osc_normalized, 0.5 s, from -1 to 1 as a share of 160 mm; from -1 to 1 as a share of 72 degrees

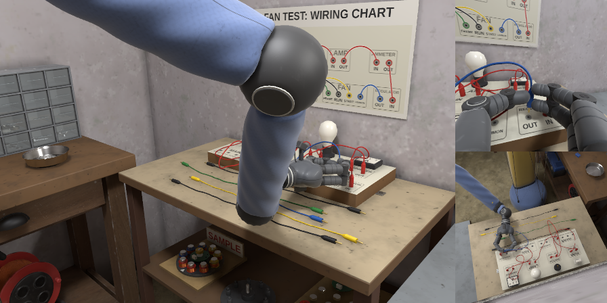R 904 -520 95, 92 -37 -7, -37 -93 0, 2, tips 0 -14 159, 15 9 160, -15 11 161. Base. Camera -93 -909 496, 75 58 -32, 60 -80 -4

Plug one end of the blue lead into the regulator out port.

[0.001, 0.005, 0.005, 0.000, 0.000, 0.000, 1.00, 0.000, 0.000, 0.000, 0.000, 0.000, 0.000, 0.000, 0.000, 0.000, 0.000, 0.000, 0.000]
